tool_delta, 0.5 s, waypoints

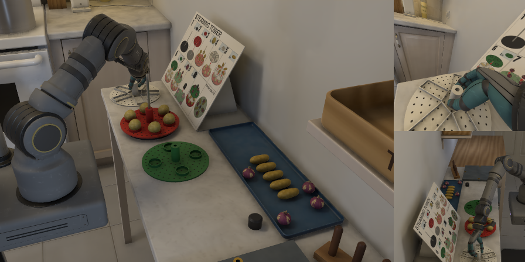R -226 598 1286, -43 86 25, 50 0 86, 29, tips 13 18 105, 18 60 106, 3 60 106. Base. Camera 639, 0 53 85, 100 -1 0

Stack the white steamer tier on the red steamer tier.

R499500501500500500474t500508500i500490500m500491500 B500500500
